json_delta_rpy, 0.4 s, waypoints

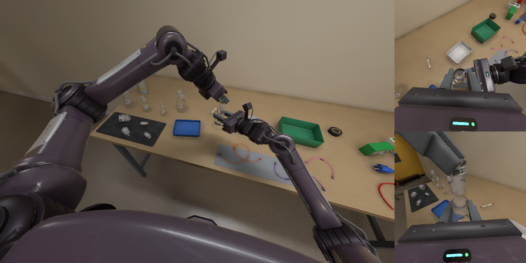R 596 16 191, 62 75 -26, 77 -64 0, 34. L 588 11 289, 43 -50 -75, -76 -65 0, 32. Camera 131 17 622, 61 14 -78, 22 -98 0

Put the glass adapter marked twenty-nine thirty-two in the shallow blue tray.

{"right": {"position": {"x": 49.7, "y": 11.6, "z": -48.0}, "grip": 0.22}, "left": {"position": {"x": 9.6, "y": 66.4, "z": -29.8}, "rotation": {"roll": 0.1, "pitch": 0.2, "yaw": 9.0}, "grip": 0.20}}
